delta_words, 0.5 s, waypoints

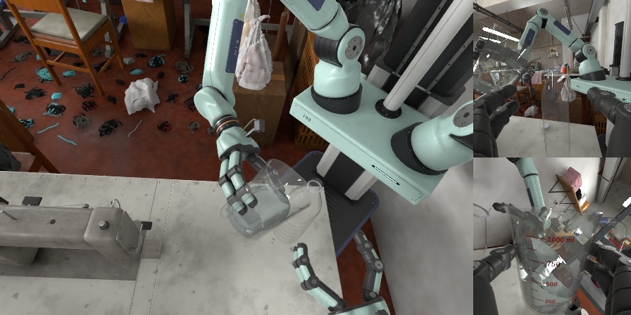R 89 525 253, 41 11 -91, -69 -61 -39, 109, tips 0 -70 177, 15 62 178, -15 61 178. L 240 583 171, -24 -5 97, 97 0 24, 116, tips 0 70 177, 15 -68 178, -15 -68 178. Camera 850, 5 83 56, 100 -6 0

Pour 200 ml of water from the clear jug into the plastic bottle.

R right 18 up 6 away 7 tipnear 2 ccw 1 tipleft 4 close 15t500527499i500480499m500481499 L right 0 open 1t500500500i500500500m500500500
